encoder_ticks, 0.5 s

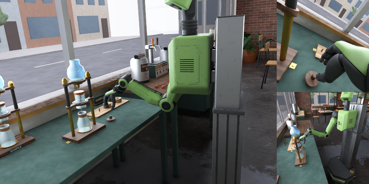R joints 21 9 100 -76 21, 609 -229 94, 16 6 -98, 94 -32 14, 34, tips 15 22 124, 23 71 126, 6 71 125, -10 40 66. Torso joints 614. Base. Camera -139 1005 595, 38 -88 -28, -92 -38 -7
2281,2153,3183,1185,2284,34,15,22,124,23,71,126,6,71,125,-10,40,66,614,0,0,2048

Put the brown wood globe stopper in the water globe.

2259,2152,3145,1245,2288,34,15,22,125,23,71,125,6,71,126,-10,40,66,614,0,0,2048
